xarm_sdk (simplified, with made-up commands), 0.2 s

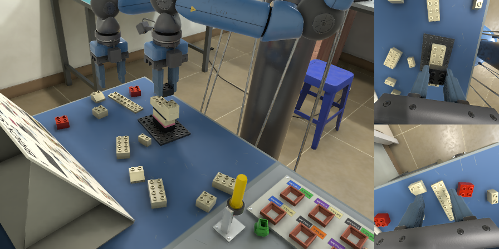R 339 -290 61, 0 0 -100, -99 17 0, 52. L 315 -74 127, 0 0 -100, -99 17 1, 31. Base. Camera 785 457 539, -58 -55 -59, -72 69 7
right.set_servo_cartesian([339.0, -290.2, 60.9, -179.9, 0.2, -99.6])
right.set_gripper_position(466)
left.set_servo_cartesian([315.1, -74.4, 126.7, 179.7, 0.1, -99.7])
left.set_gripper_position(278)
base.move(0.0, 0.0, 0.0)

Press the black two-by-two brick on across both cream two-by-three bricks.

right.set_servo_cartesian([338.5, -290.0, 61.4, -179.9, 0.2, -99.6])
left.set_servo_cartesian([316.4, -74.9, 123.4, 179.9, 0.0, -99.7])
left.set_gripper_position(0)
base.move(0.1, -0.2, 0.0)
